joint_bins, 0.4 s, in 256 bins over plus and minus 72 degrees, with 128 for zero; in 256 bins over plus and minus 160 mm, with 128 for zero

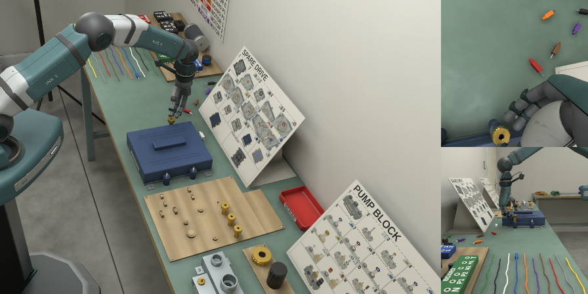R joints -60 56 66 58 -24, 354 505 84, -6 -60 -80, 8 79 -60, 29, tips 15 25 125, 24 69 126, 6 68 126. Torso joints 677. Base. Camera 782 -706 1109, -15 73 -67, 94 30 12

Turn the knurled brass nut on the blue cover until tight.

123 121 141 121 47 75 128 128 128 128 128 128 128 128 128 128 128 128 128
